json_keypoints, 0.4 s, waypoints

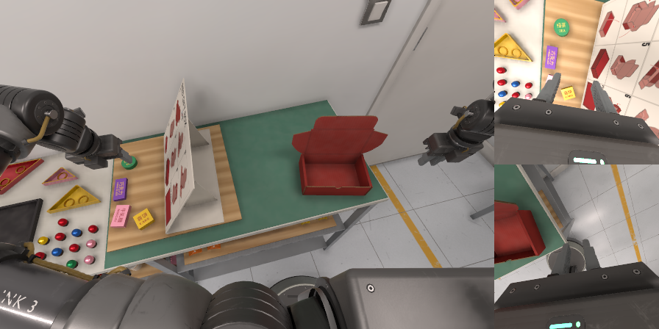R 491 -277 160, 11 0 -99, -2 -100 0, 24. L 469 636 226, 28 3 -96, 17 -99 2, 58. Base. Camera 101 247 766, 54 3 -84, 0 -100 -3
{"right": {"points": [478.0, -276.9, 279.2, 491.8, -254.9, 160.0, 490.8, -299.0, 159.9]}, "left": {"points": [434.8, 632.6, 341.4, 475.2, 597.5, 227.1, 462.2, 674.8, 225.6]}, "base": [0.0, 0.0, 0.000]}

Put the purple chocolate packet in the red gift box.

{"right": {"points": [478.4, -277.2, 278.7, 492.1, -255.1, 159.5, 491.1, -299.3, 159.4]}, "left": {"points": [449.9, 722.6, 216.3, 481.9, 689.2, 98.8, 466.3, 766.1, 98.9]}}
